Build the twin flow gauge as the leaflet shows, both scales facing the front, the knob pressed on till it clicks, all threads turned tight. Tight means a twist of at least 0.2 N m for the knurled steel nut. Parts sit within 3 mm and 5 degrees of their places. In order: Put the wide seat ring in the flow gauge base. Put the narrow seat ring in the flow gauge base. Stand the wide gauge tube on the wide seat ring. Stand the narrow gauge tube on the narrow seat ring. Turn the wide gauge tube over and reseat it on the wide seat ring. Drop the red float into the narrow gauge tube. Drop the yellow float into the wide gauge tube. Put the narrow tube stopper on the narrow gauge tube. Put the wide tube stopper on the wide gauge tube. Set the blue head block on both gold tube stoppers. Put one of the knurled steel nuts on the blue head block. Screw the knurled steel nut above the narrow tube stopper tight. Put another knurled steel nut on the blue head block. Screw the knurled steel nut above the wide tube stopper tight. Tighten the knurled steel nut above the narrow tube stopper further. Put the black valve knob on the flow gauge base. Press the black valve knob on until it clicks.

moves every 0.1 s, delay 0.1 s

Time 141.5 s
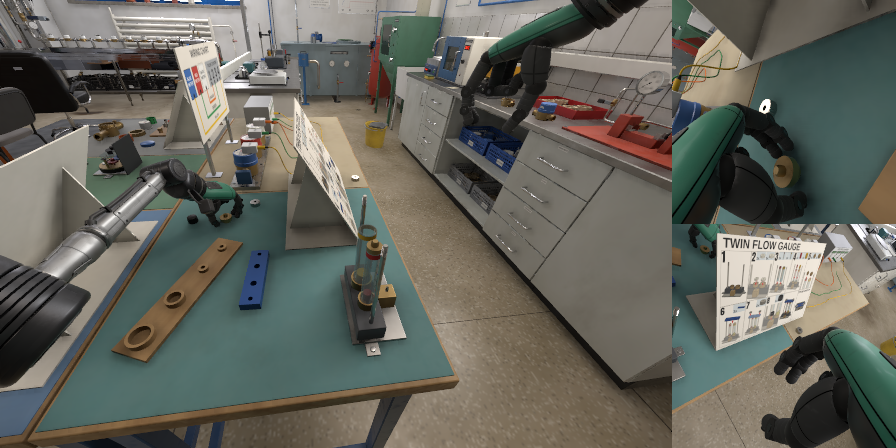C538 R558524348500600500438500579041t515519624i524575625m506574625r490540566l479539559e610530278 L426606391482597518439503421043t515482624i523424625m506424626r490460566l479461560e423553281 E492529

hold
Lt500497501i500504500m500504500
L500499500t500491501i500510500m500510500
Lt500488500i500512500m500513500
Lt500497500i500502500m500502500
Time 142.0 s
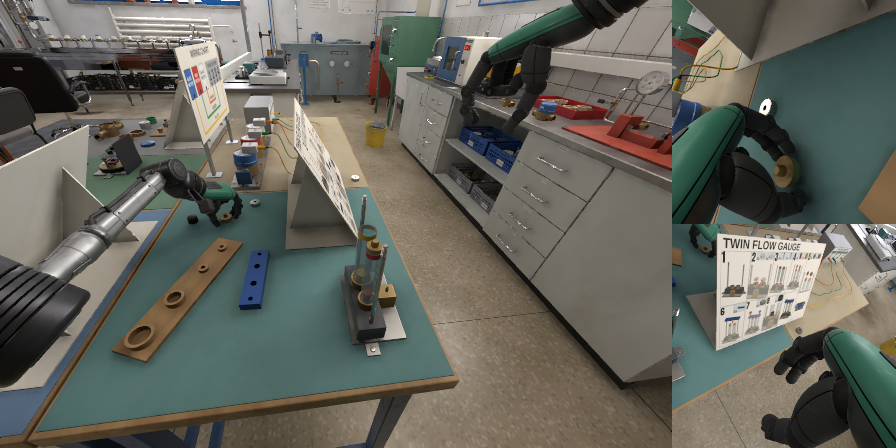C538 R558524348500600500438500579041t515519624i524575625m506574625r490540566l479539559e610530278 L426605391481597518439503421028t515475625i524433626m506432626r490460566l479461560e423553282 E492529

L500499499t501494498i500502499m500503498r500500499l500500499
Lt501490497i500502499m500505497r500500497l500500497
Lt501488497i499505499m500507498
Lt500490498m500507498r500500497l501500497
Li499504499m500508498r500500497l501499497
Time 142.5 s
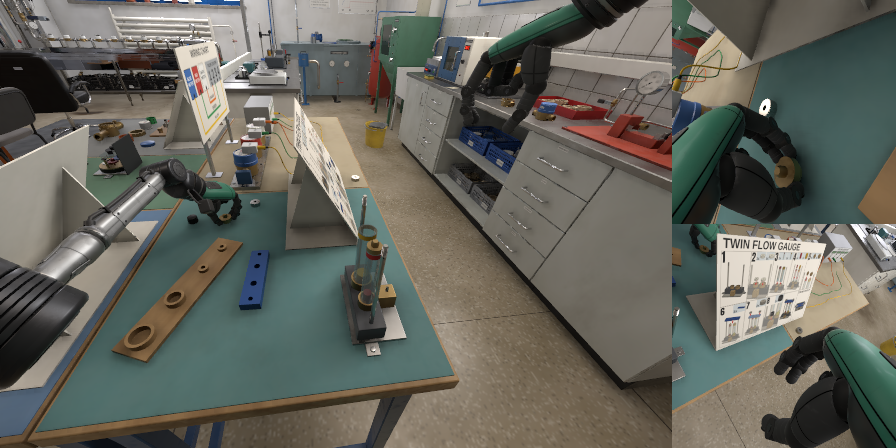C538 R558524348500600500438500579041t515519624i524575625m506574625r490540566l479539559e610530278 L426605391482597518439503421025t516473624i523434625m506432626r490460563l479461557e422554281 E492529

L500497500i500504499
L503490498500501500500t499493498i500502499m500506498r500500497l500500498
L507482494r500500497l500500498
L516479484500501500500l500500498
L526479475500502500500r499499498l500499498
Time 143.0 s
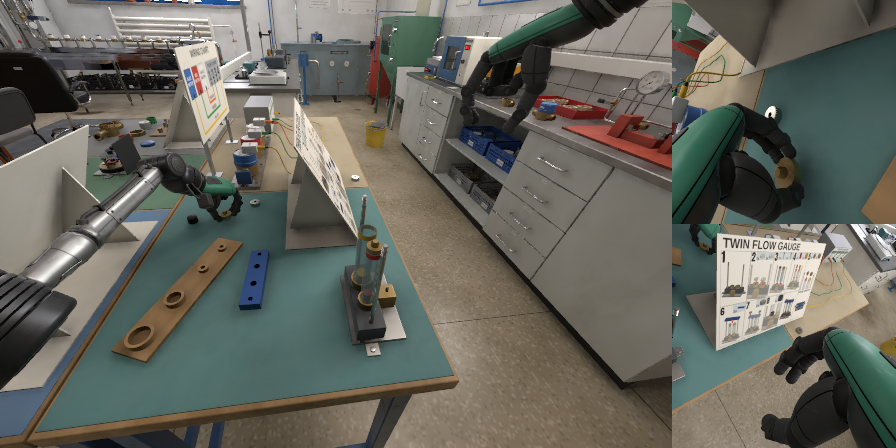C538 R558524348500600500438500579041t515519624i524575625m506574625r490540566l479539559e610530278 L429599388482596519438504421026t515474624i523435625m507432626r491460558l479460553e416556278 E492529

L532480469500503500500t500491498i500502500
L535478468500503500500t500489498i500503500m499506498l500499499
L536479468499503500500m499507498r500499499l500499499
L537479468499504500500
L536479468499504499500r500499499l500499499
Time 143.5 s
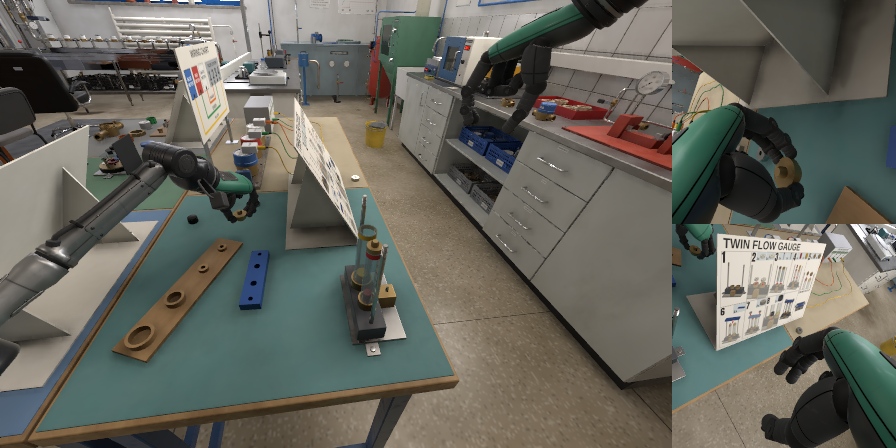C538 R558524348500600500438500579041t515519624i524575625m506574625r490540566l479539559e610530278 L448588371482596521434504425025t515473624i524435625m506432626r490459557l478459551e406562270 E492529

L536479467499503499500r500498499
L536478467499503500500e496497499
L537477468499503500500
L537477468499503500500
L537477468499504500500
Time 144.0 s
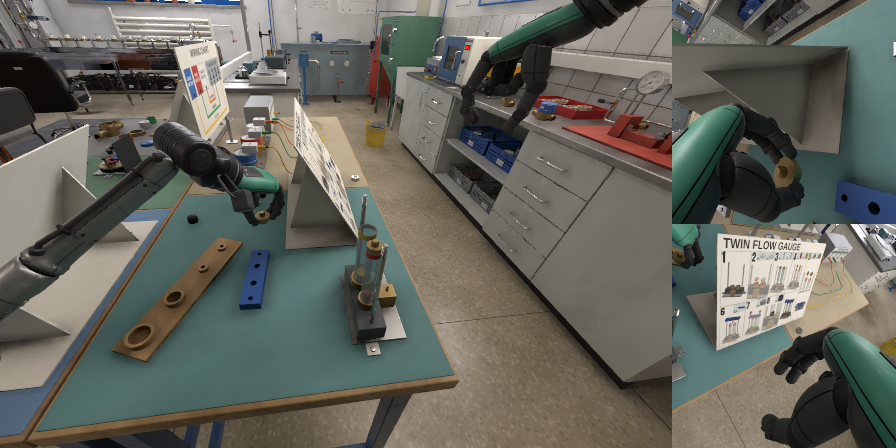C538 R558523348500600500438500579041t515519624i524575625m506574625r490540566l479539559e610530278 L467577353484596521430504429025t515473624i524435625m506432626r490457556l478458551e405561269 E492529

L536477468499504500500
L536477468499503500500
L537478468499503500500
L537478468500503500500
L536477468500503500500
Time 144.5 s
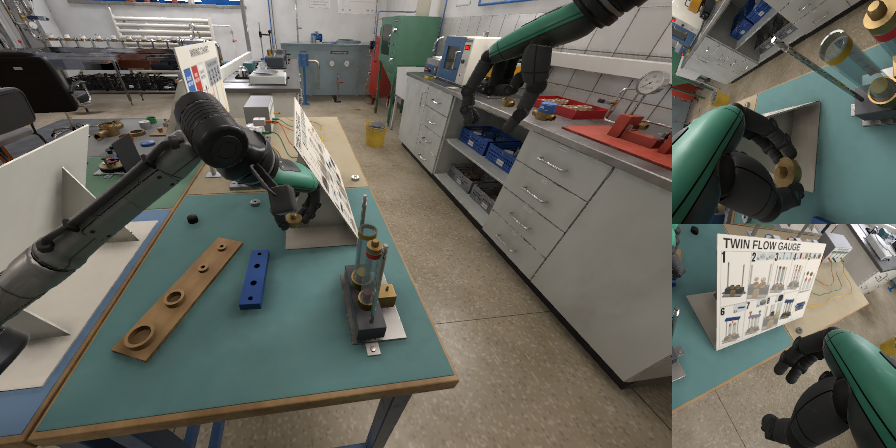C538 R558523348500600500438500579041t515519624i524575625m506574625r490540566l479539559e610530278 L487565336485596522426504433025t515473624i524435625m506432626r490457556l478458551e411559274 E492529

L536478468499504500500
L537479471499504500500
L538481477500503500500
L536487494500503500500
L532494509
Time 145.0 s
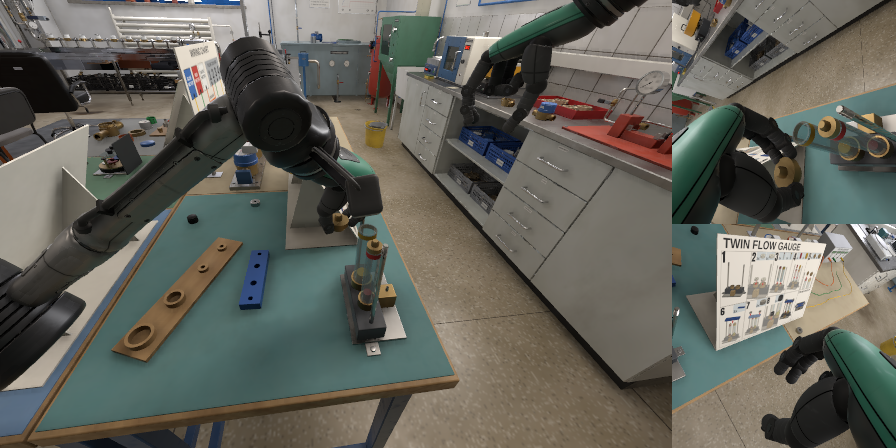C538 R558523348500600500438500579041t515519624i524575625m506574625r490540566l479539559e610530278 L506555324486596523422503438025t515473624i524435625m506432626r490457556l478458551e424553282 E492529

L523503513500502499500
L514508510
L505507505
L501502501500500500500
hold
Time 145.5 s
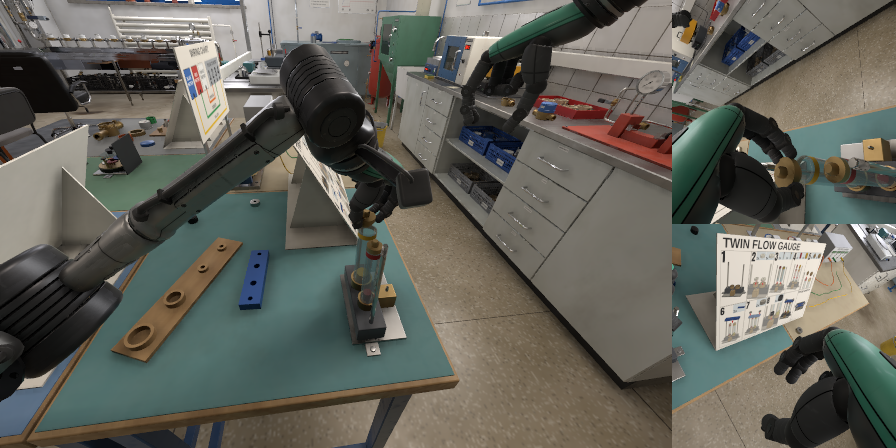C538 R558523348500600500438500579041t515519624i524575625m506574625r490540566l479539559e610530278 L514557328487597522421503439025t515473624i524435625m506432626r490457556l478458551e430553284 E492529

hold
L500500500
L501501501
L502502501
L503503501
L503504501
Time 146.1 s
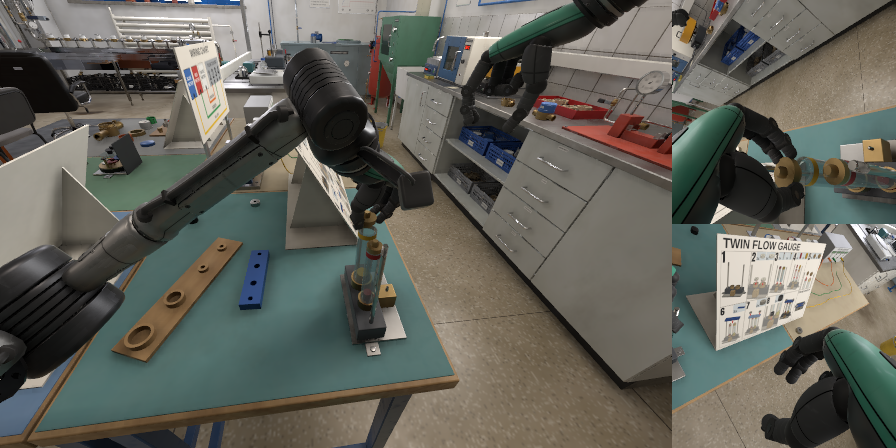C538 R558523348500600500438500579041t515519624i524575625m506574625r490540566l479539559e610530278 L514558329487597522421503439025t515473624i524435625m506432626r490457556l478458551e431553284 E492529

L502504501
L501504501t499491498i499504499m500508497
L501504500
L500504500
L500504500
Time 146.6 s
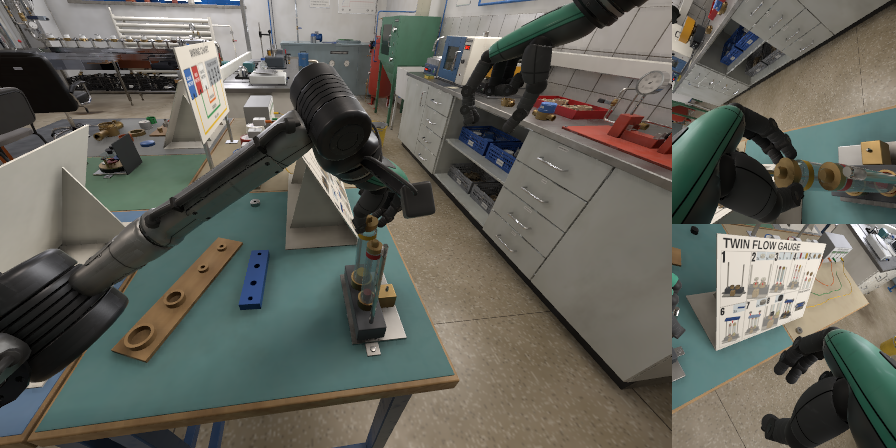C538 R558523348500600500438500579041t515519624i524575625m506574625r490540566l479539559e610530278 L515561329487597522421503439025t515474624i523436625m506432626r490457556l478458551e431554284 E492529

L500504500
L500504500
L500504500
L500504499
L500505499
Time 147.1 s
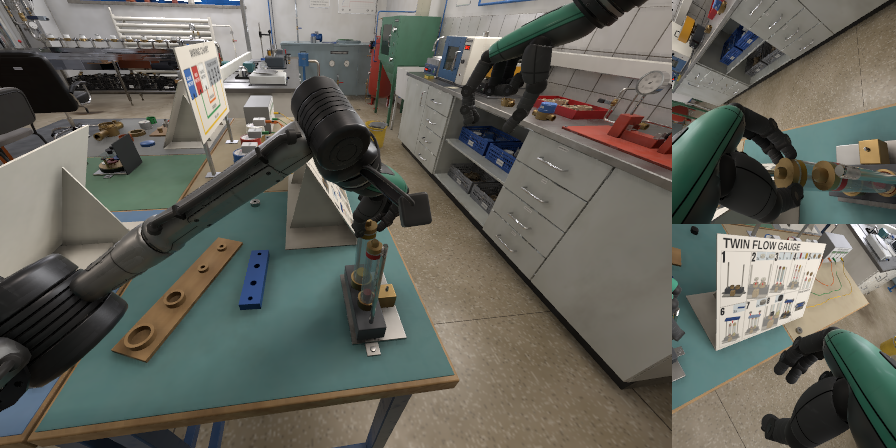C538 R558523348500600500438500579041t515519624i524575625m506574625r490540566l479539559e610530278 L515563329487597523421504439025t514474624i523436625m506432625r490457556l478458551e430555283 E492529

L500499500
hold
hold
hold
hold
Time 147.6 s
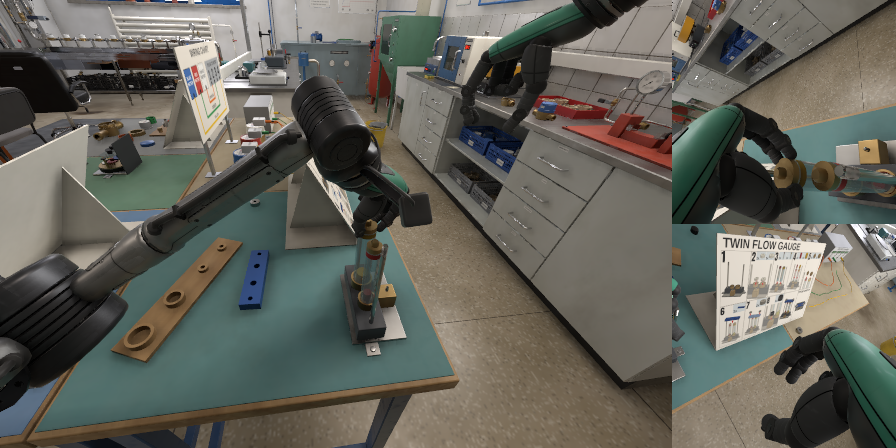C538 R558524348500600500438500579041t515519624i524575625m506574625r490540566l479539559e610530278 L515563329487597522421503439025t514474624i523436625m506433625r490457556l478458551e430555283 E492529

hold
Lt500494499i500501500m500504499
Lt500499500i500501500m500501500
Lt500501500i500499500m500499500
Lt500502500i500498500m500498500
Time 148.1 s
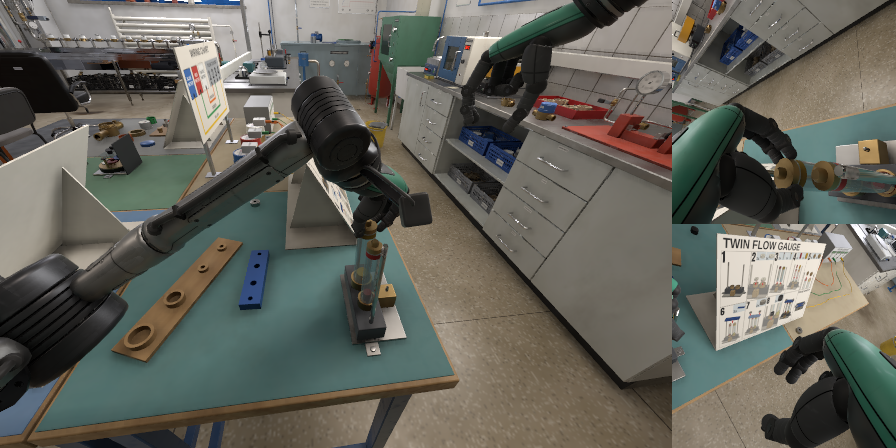C538 R558523348500600500438500579041t515519624i524575625m506574625r490540566l479539559e610530278 L515563329487597522421503439028t514476625i523435625m506431626r490457556l478458551e430555283 E492529

Lt500502500i500497500m500498500
Lt500502500i500497500m500497500
Lt501507500i500491500m500493500r500501502l500501501
Lt501510499i500488500m500490499r500502506l501502505
Lr500501505l500502504
Lt501504500i500494500m500496500r500501503l501502504
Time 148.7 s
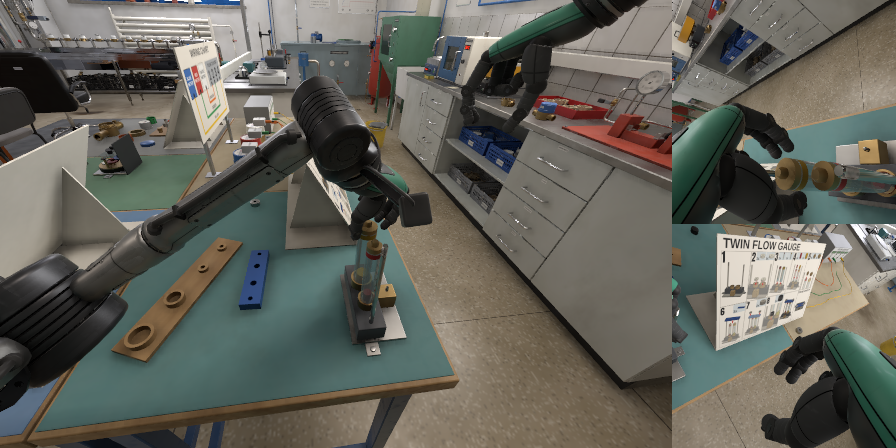C538 R558523348500600500438500579041t515519624i524575625m506574625r490540566l479539559e610530278 L515563329487597522421503439049t515485624i524423625m506421625r490459561l478460555e430555283 E492529

Lr500500502l500501504
Lr500500502
L500495500r500500502
L500484499r500500502l501500502
L494475498500502500500r500500502
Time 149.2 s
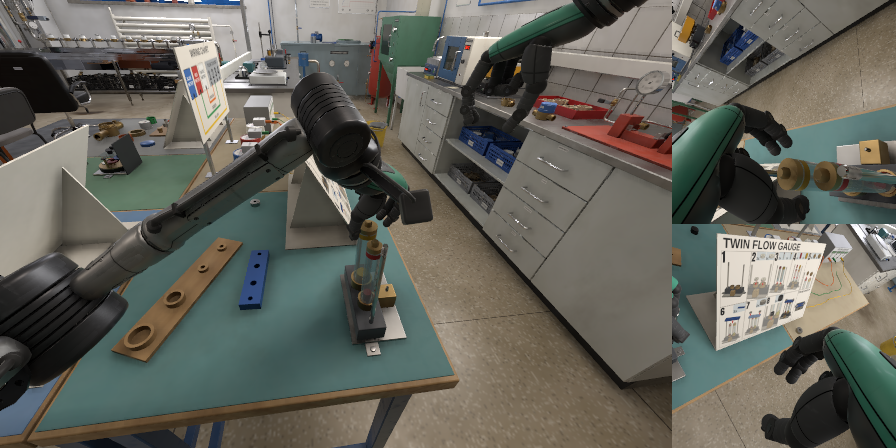C538 R558523348500600500438500579041t515519624i524575625m506574625r490540566l479539559e610530278 L515560329487597522421504439051t515486624i524420625m506420626r490459564l478461559e431554284 E492529

L482473498499504499500e486485501
L469482498497507498500r500501501e474492495
L459501500496510498500r500501501
L455519503495512498500
L457530507494512498500
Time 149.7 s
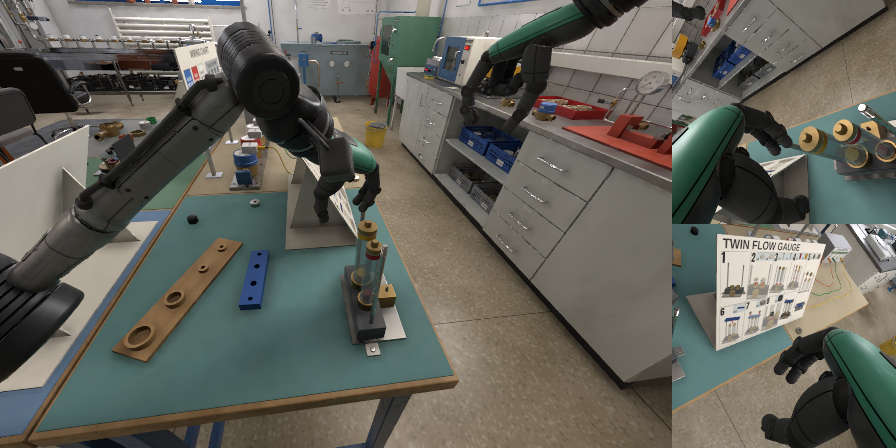C538 R558524348500600500438500579041t515519624i524575625m506574625r490540566l479539559e610530278 L499556329493598519413503451051t515486624i524420625m506420626r490460566l479461560e418555279 E492529

L460533509494511498500
L461534510495511498500
L461534510495512498500
L461534510495512498500
L461533510495511499500
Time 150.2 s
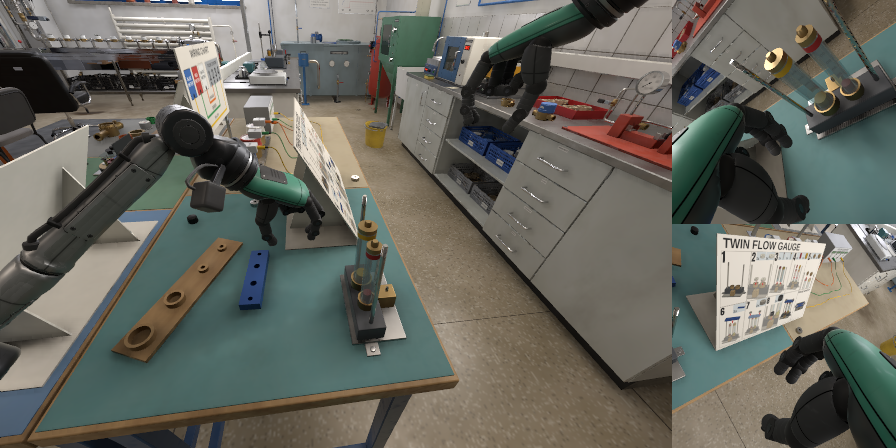C538 R558524348500600500438500579041t515519624i524575625m506574625r490540566l479539559e610530278 L478575334500600510404503471051t515486624i524420625m506420626r490460566l479461560e406564269 E492529

L463533510495511499500
L465531509495511498500
L469528508496510498500
L476524506497507499500
L485521504498504500500
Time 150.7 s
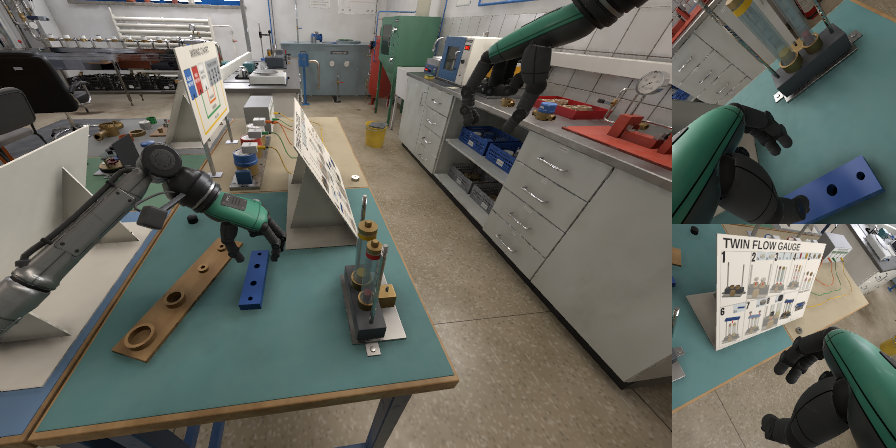C538 R558524348500600500438500579041t515519624i524575625m506574625r490540566l479539559e610530278 L461591338504600501401504489051t515486624i524420625m506420626r490460566l479461560e404567265 E492529

L492516502499502500500
L497508501
hold
hold
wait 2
L499508499
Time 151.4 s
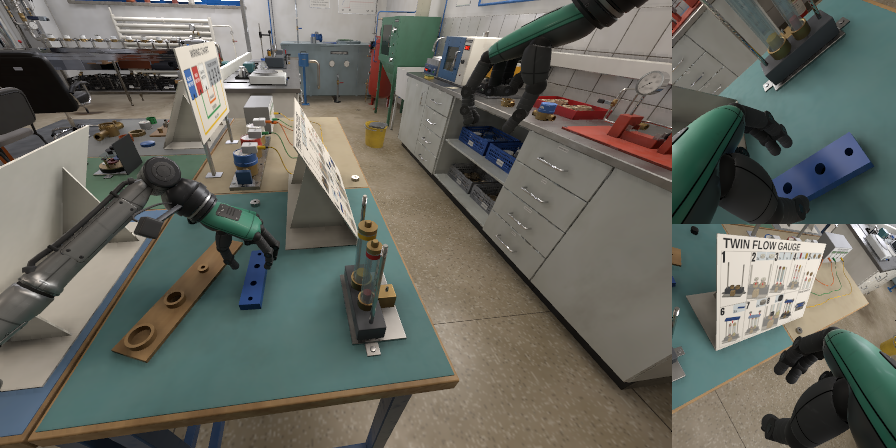C538 R558524348500600500438500579041t515519624i524575625m506574625r490540566l479539559e610530278 L458595339504600500401504491051t515486624i524420625m506420626r490460566l479461560e404568265 E492529

L498517498501501501500
L498519499
L499515500500500500500
L500509500
hold
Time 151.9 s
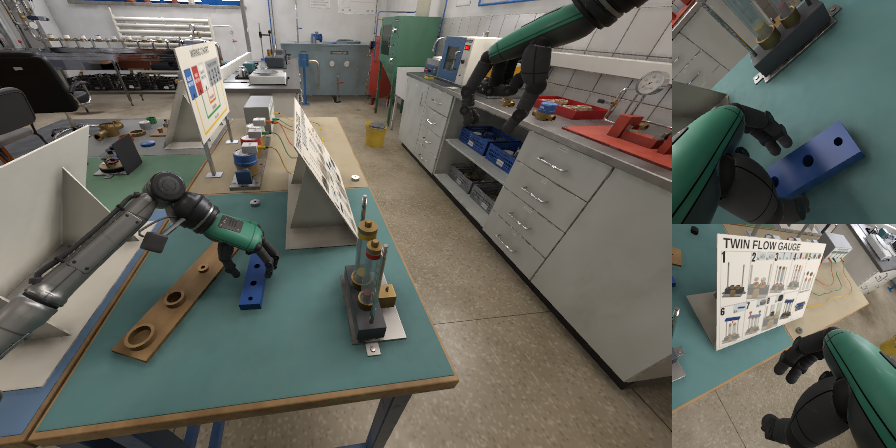C538 R558524348500600500438500579041t515519624i524575625m506574625r490540566l479539559e610530278 L458603338503600501400503491051t515486624i524420625m506420626r490460566l479461560e404571263 E492529

hold
hold
L500501499
L500503499
L499504500
L499505500
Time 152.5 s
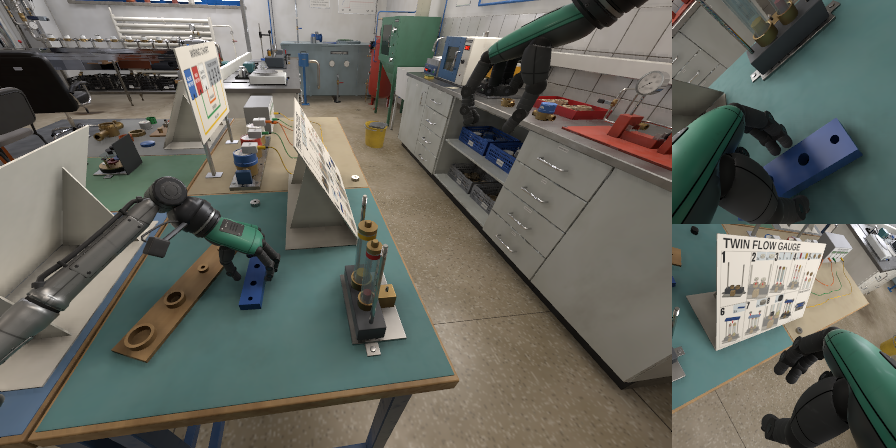C538 R558524348500600500438500579041t515519624i524575625m506574625r490540566l479539559e610530278 L458604338503600501400503491051t515486624i524420625m506420626r490460566l479461560e404571263 E492529

L500505500
L501505499499500500500
L500505499
L500500500500500500500
hold
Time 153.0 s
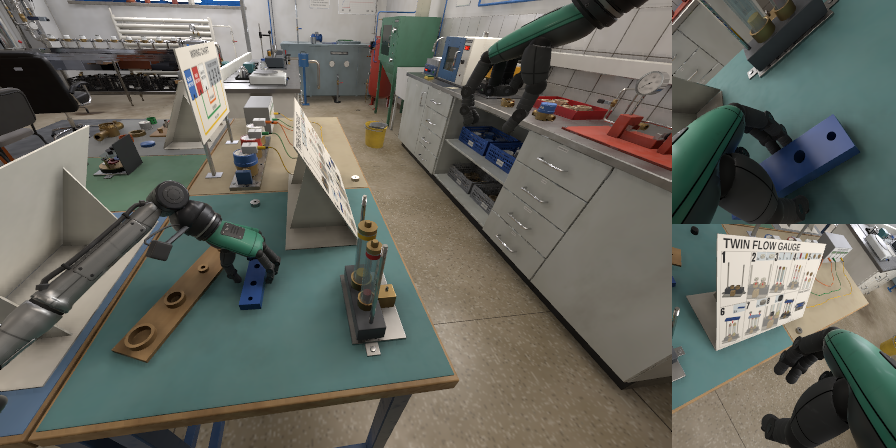C538 R558524348500600500438500579041t515519624i524575625m506574625r490540566l479539559e610530278 L458606338503600500400503491051t515486624i524420625m506420626r490460566l479461560e404572263 E492529

hold
hold
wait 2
L500498499t500498500i500502500m500503500
L500496499t500492500i500508500m500508500
Lt500488500i500512500m500512500
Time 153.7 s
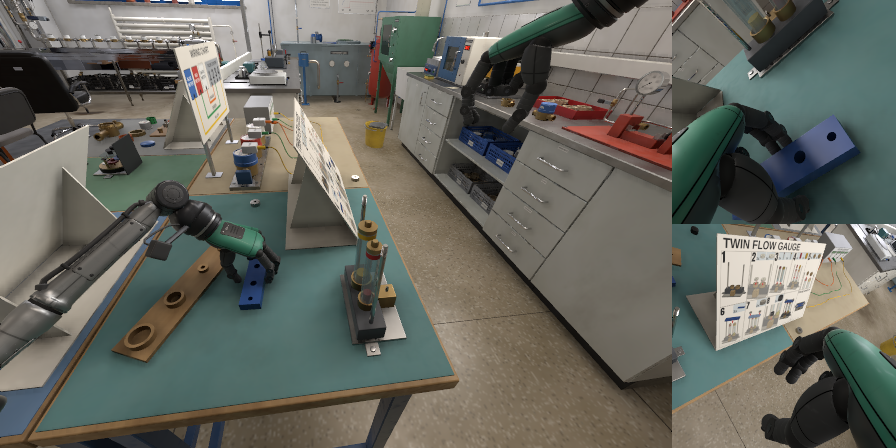C538 R558524348500600500438500579041t515519624i524575625m506574625r490540566l479539559e610530278 L458605338503600500400503491046t515484624i524423625m506423626r490460566l479461560e404572263 E492529

Lt500488500i500512500
Lt500493500i500500501m500501499
Lt501488497i499504499m500506497r500500499l500500499
Lt502475492i498511496m500512495r500500497l500500497
Lt503466487i498518494m500518493
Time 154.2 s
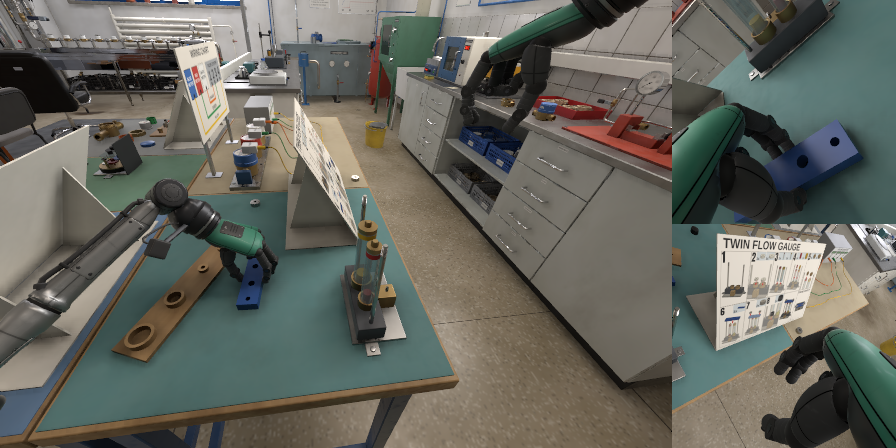C538 R558524348500600500438500579041t515519624i524575625m506574625r490540566l479539559e610530278 L458605338503600500400503491035t515478624i523428626m506428625r490460564l479461559e404572263 E492529

Lt503467488r500500497l501500497
L501497500t503466488i498519495m499519494r500500497l501499497
L502489499
L506479498r500500497l500500498
L515471495t503465487r500500497l500500498
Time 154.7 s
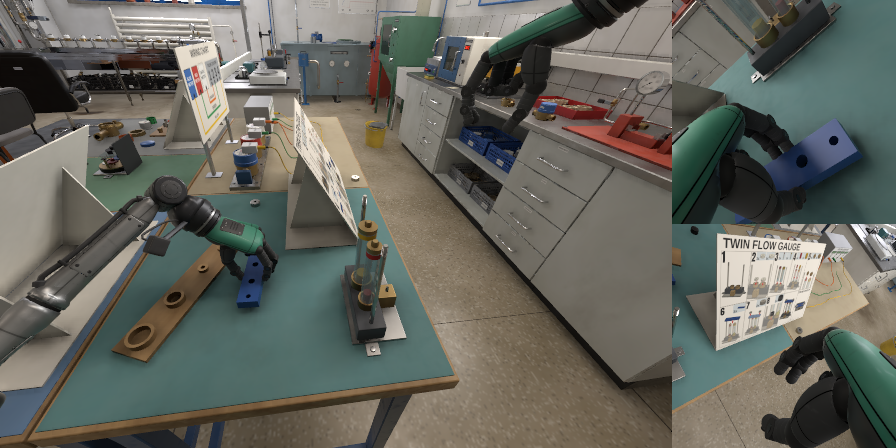C538 R558524348500600500438500579041t515519624i524575625m506574625r490540566l479539559e610530278 L459601338503600500400503491034t516478624i523429625m506429626r490460560l479460554e404571263 E492529

L525466492500499500500
L531462491
L533460491r499499499l500499498
L533461490
L534462489
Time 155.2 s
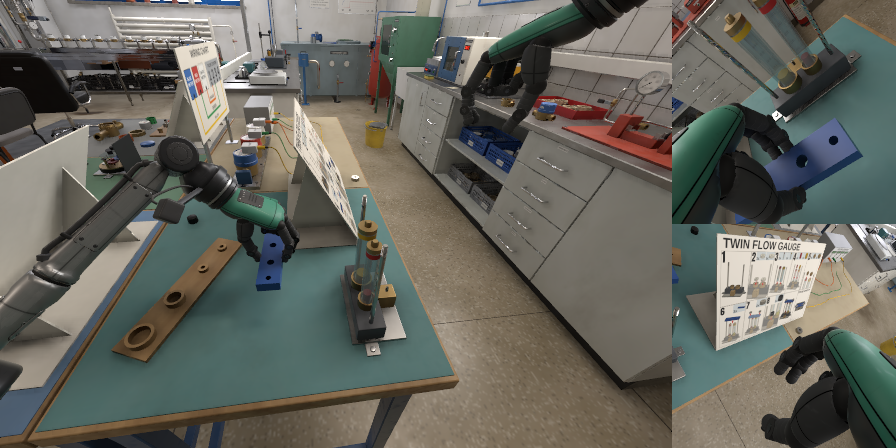C538 R558524348500600500438500579041t515519624i524575625m506574625r490540566l479539559e610530278 L475581333503600501401503490034t516478624i523429625m506429626r490459557l479460552e408566269 E492529

L534462490r500499499l500499499
L533460490499499500500
L533459490
L533459490i499518495r500498499
L533460490
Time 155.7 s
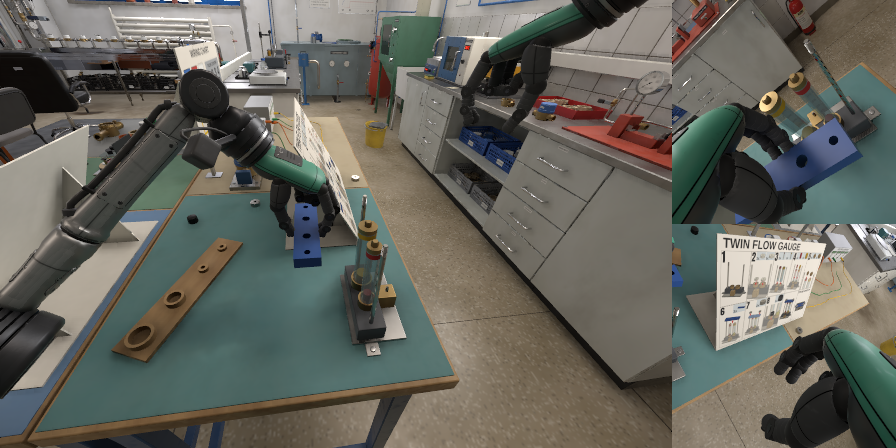C538 R558524348500600500438500579041t515519624i524575625m506574625r490540566l479539559e610530278 L493560328503600500401503489034t516478624i523429625m506429626r490458556l478459551e418557279 E492529

L534460490
L536464490500499499500e519470513
L538470492e517467511
L538482495501499500500e521477509
L537494498e524489507
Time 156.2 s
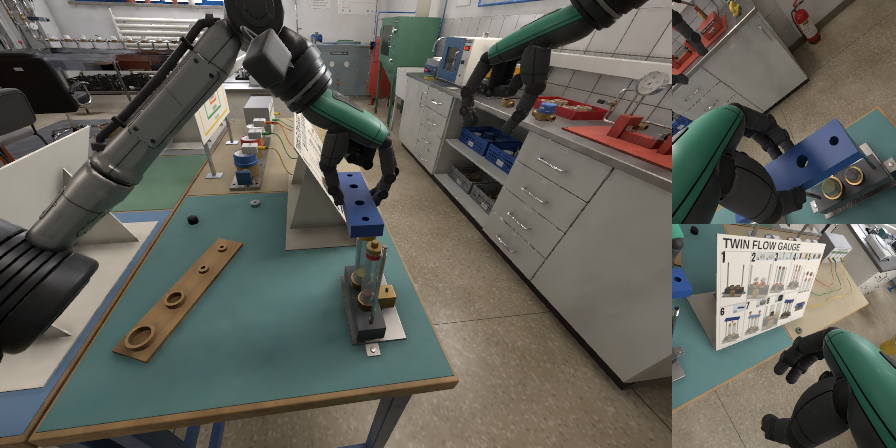C538 R558524348500600500438500579041t515519624i524575625m506574625r490540566l479539559e610530278 L512544324503600500401503488034t516478624i524429625m506429626r490457556l478459551e430543286 E492529

L531503501e520496504
L522506502
L511504501
hold
L500500499
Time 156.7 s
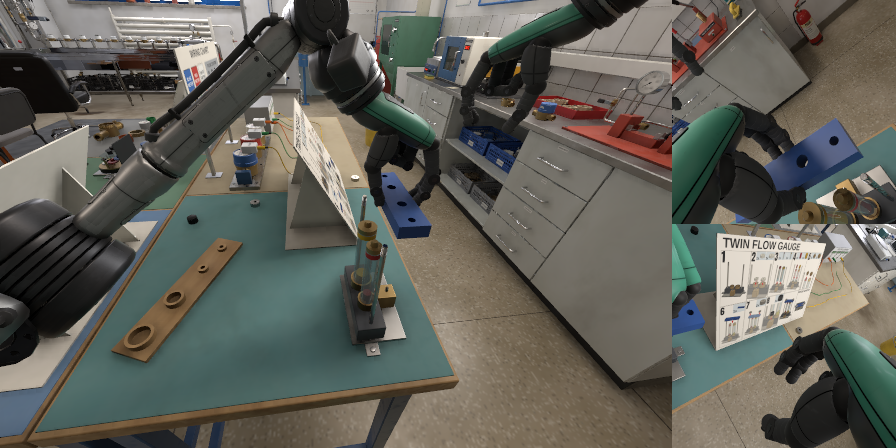C538 R558524348500600500438500579041t515519624i524575625m506574625r490540566l479539559e610530278 L523545325503600500401503487034t516478624i524429625m506429626r490457556l478459551e437542287 E492529

hold
L498499499500499500500
L490500498501499501500
L482502497501499501500
L482505496501499501500
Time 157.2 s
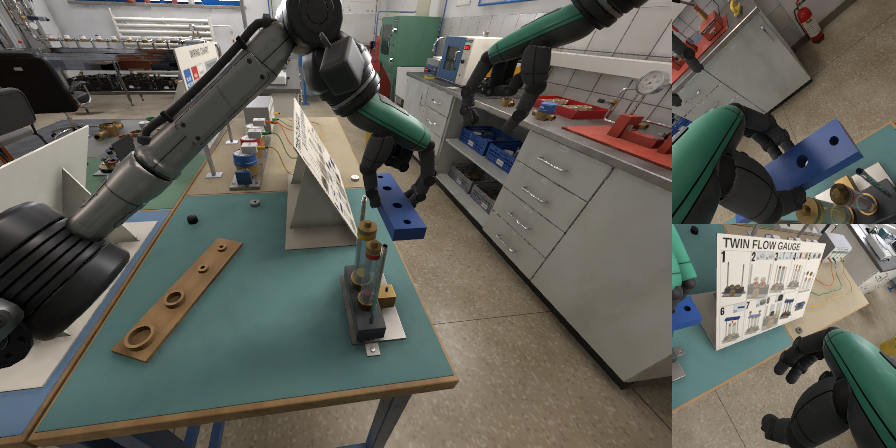C538 R558524348500600500438500579041t515519624i524575625m506574625r490540566l479539559e610530278 L519546324502600502401503486034t516478624i524429625m506429626r490457556l478459551e433543286 E492529

L487508497501499501500
L494505499
hold
hold
L500500499
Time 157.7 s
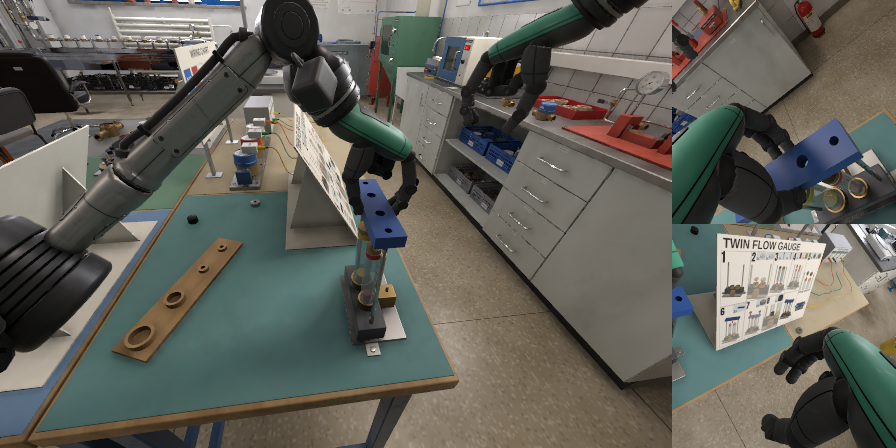C538 R558524348500600500438500579041t515519624i524575625m506574625r490540566l479539559e610530278 L515548323502600502401502485034t516478624i524429625m506429626r490457556l478459551e430545285 E492529

hold
hold
L500501500
L500503500501501500500
L500504499
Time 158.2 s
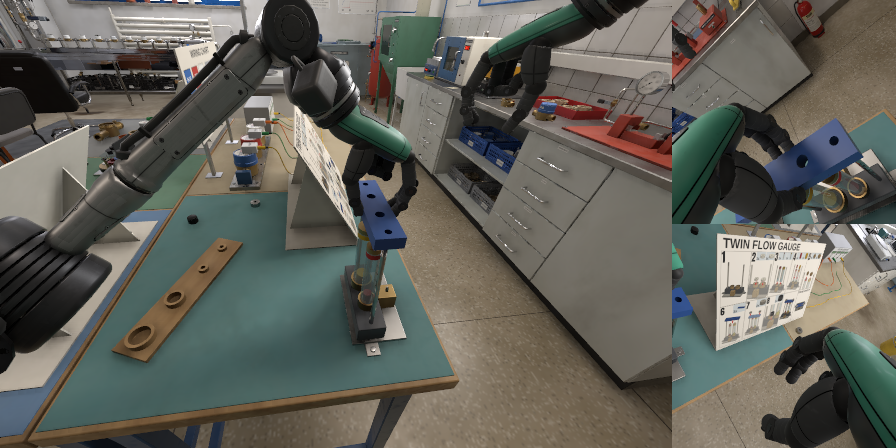C538 R558524348500600500438500579041t515519624i524575625m506574625r490540566l479539559e610530278 L515549323502600503401502486034t516478624i524429625m506429626r490457556l478459551e430546285 E492529

L500504499
L500505499
L500505500
L500505500
L500505500
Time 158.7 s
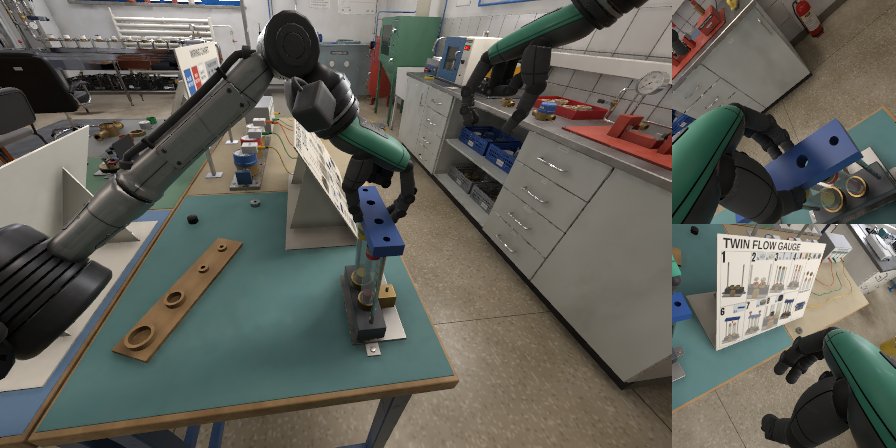C538 R558524348500600500438500579041t515519624i524575625m506574625r490540566l479539559e610530278 L515552323502600503401502486034t516478624i524429625m506429626r490457556l478459551e429548285 E492529

L500505499
L499504499
L499504500
L500504500
L500505500
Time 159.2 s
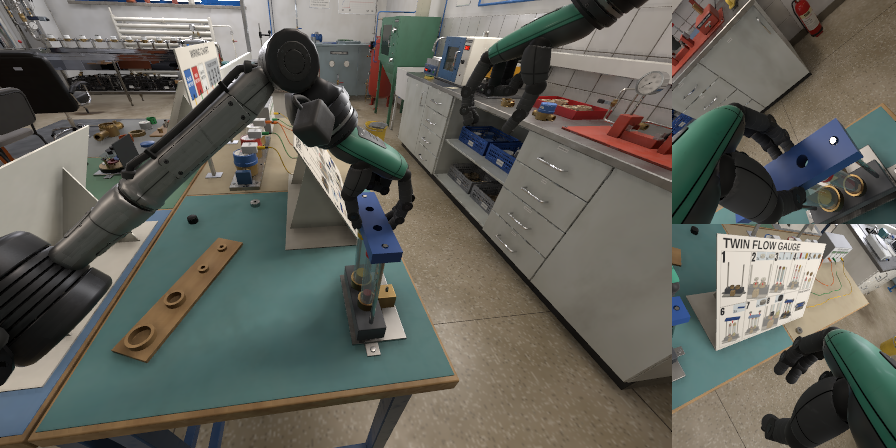C538 R558524348500600500438500579041t515519624i524575625m506574625r490540566l479539559e610530278 L515555323502600503401502486034t516478624i524429625m506429626r490457556l478459551e428549284 E492529

L500505500
L500505500
L500505499
L500505499
L500504500
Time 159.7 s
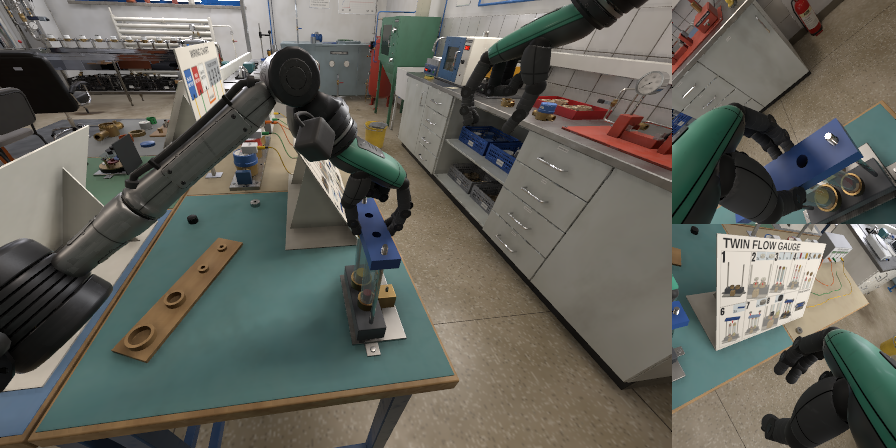C538 R558524348500600500438500579041t515519624i524575625m506574625r490540566l479539559e610530278 L515558323502600503401502486034t516478624i524429625m506429626r490457556l478459551e428551284 E492529

L500504500
L500505500
L500499500
hold
hold
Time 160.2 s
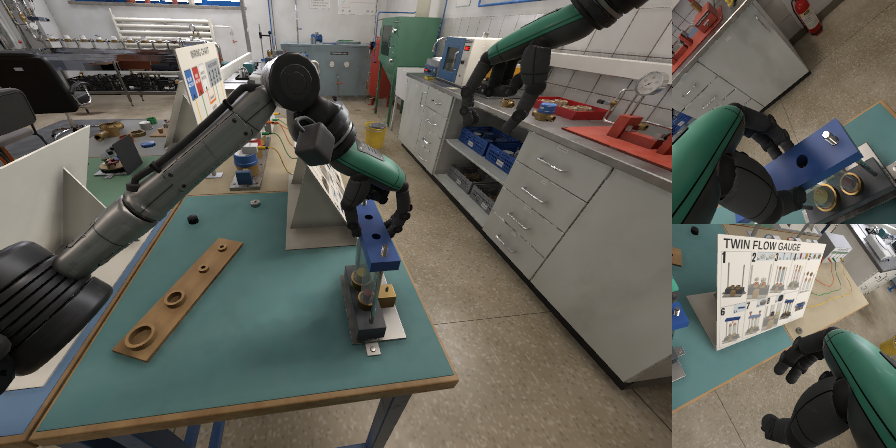C538 R558524348500600500438500579041t515519624i524575625m506574625r490540566l479539559e610530278 L515558323502600503401502486034t516478624i524429625m506429626r490457556l478459551e428551284 E492529

hold
hold
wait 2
Lt501480495i499510498m500510497
Lt500498500i500501500m500501500
Lt500501500i500499500m500499500
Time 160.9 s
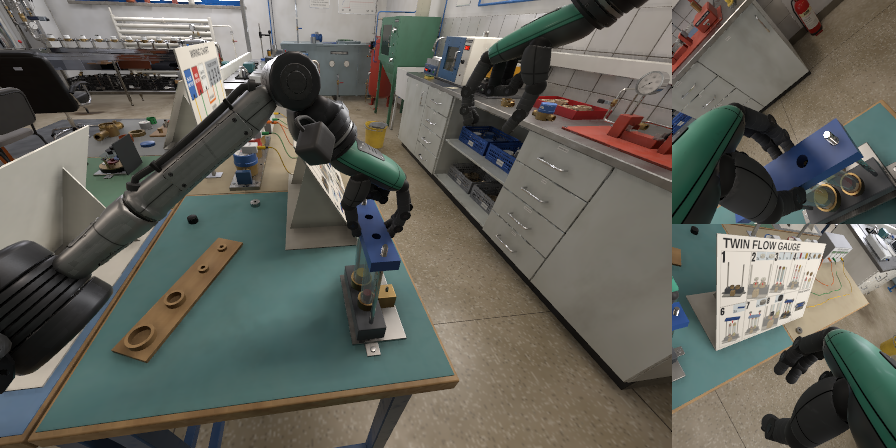C538 R558524348500600500438500579041t515519624i524575625m506574625r490540566l479539559e610530278 L515558323502600503401502486035t515479625i524429625m506428626r490457556l478459551e428551284 E492529

Lt500501500i500498500m500498500
Lt500501500i500498500m500498500
Lt500502500i500497500m500498500
Lt500507500i500493500m500494500r500501502l500501502
Lt500506500i500494500r500502506l500502505
Lt500503500i500497500r500501504l500501504
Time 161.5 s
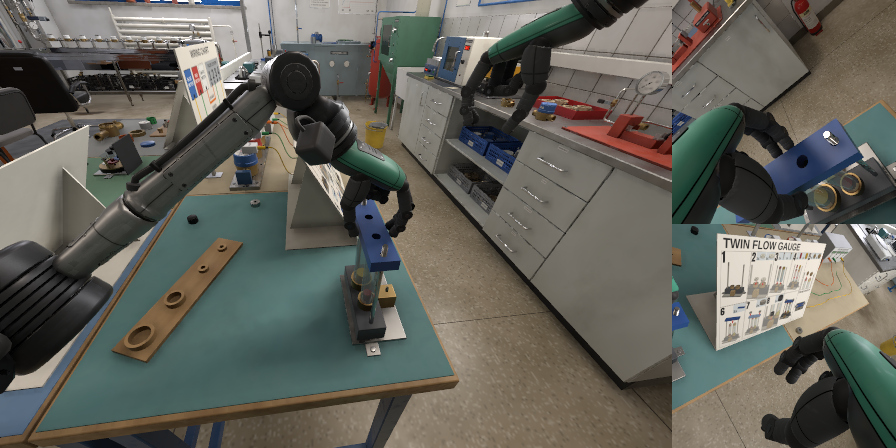C538 R558524348500600500438500579041t515519624i524575625m506574625r490540566l479539559e610530278 L515558323502600503401502486049t515486625i524421625m506422626r490458558l478460553e428551284 E492529

Lr500503504l501502503
L499495499m500500499r500502504l501501504
L499485499
L500474499
L501465500r500500502l500500501
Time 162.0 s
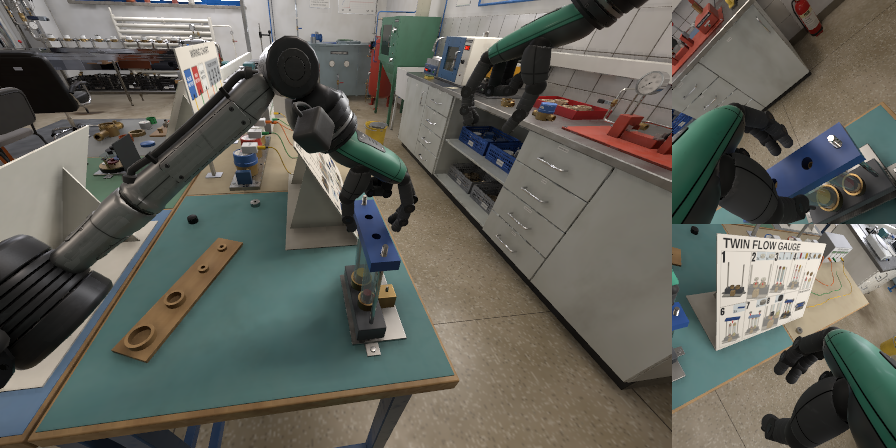C538 R558524348500600500438500579041t515519624i524575625m506574625r490540566l479539559e610530278 L515553323502600503401502486050t515486625i524421625m506421625r490461564l479461558e429548285 E492529

L501459500l500500501
L500456499r500499501
L500458499r500499501e504464503
L500463499e502464501
L499469500
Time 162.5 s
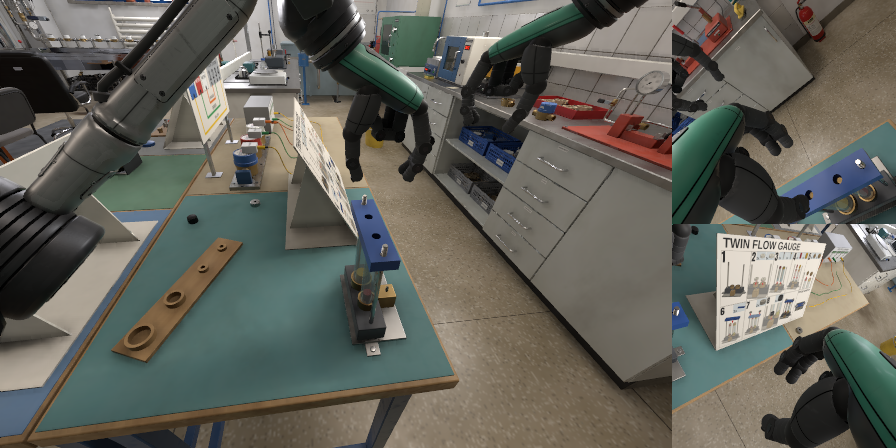C538 R558524348500600500438500579041t515519624i524575625m506574625r490540566l479539559e610530278 L515531323501600503401502486050t515486625i524421625m506421625r490460566l479461559e433532287 E492529

L500475500
L501482500
hold
hold
L499500500
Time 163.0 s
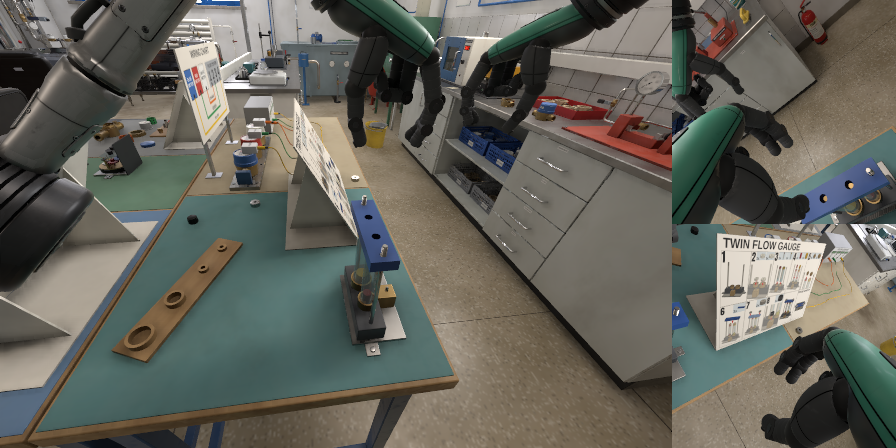C538 R558524348500600500438500579041t515519624i524575625m506574625r490540566l479539559e610530278 L515523323501600503401502486050t515486625i524421625m506421625r490460566l479461559e435527287 E492529

hold
hold
hold
B500498500
B499493501
B499488502
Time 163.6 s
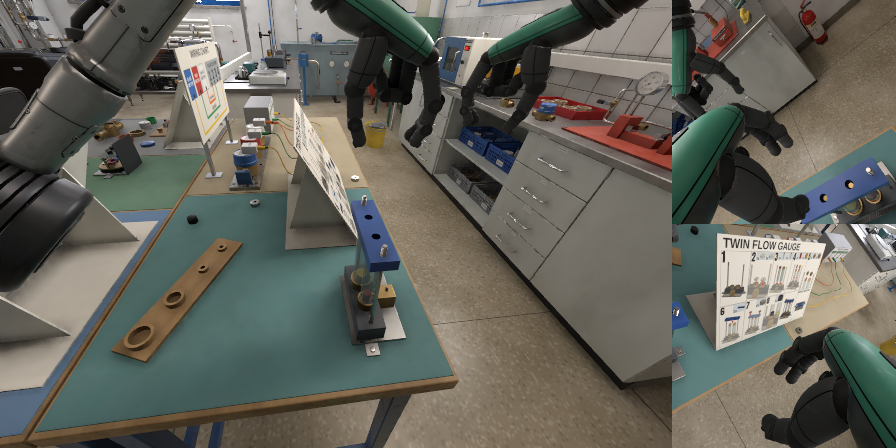C538 R558524348501600500438501579041t515519624i524575625m506574625r490540566l479539559e611530278 L515523323502600503401502486050t515486625i524421625m506421625r490460566l479461559e436527286 E492529

B498483503
B498478504
B497472505
B497468505
B497464506
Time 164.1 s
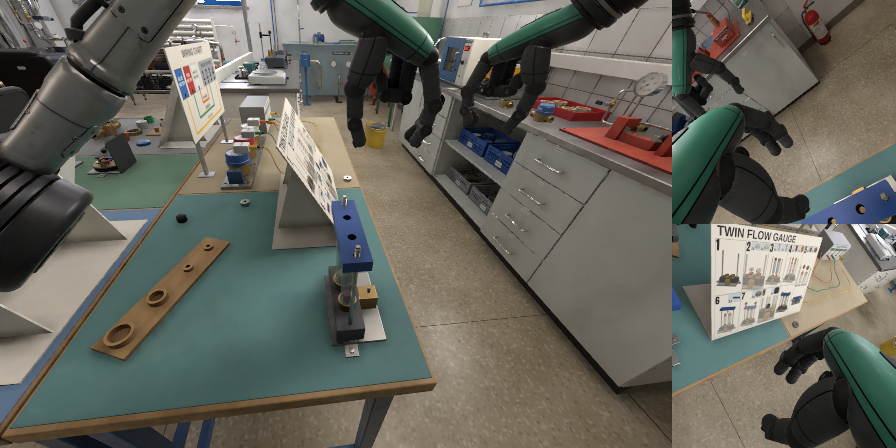C538 R558524348500600500438500579041t515519624i524575625m506574625r490540566l479539559e610530278 L515523323502600503401502486050t515486625i524421625m506421625r490460566l479461559e435527287 E492529

B497460507
B496456508
B495453508
B495449509
B495447509
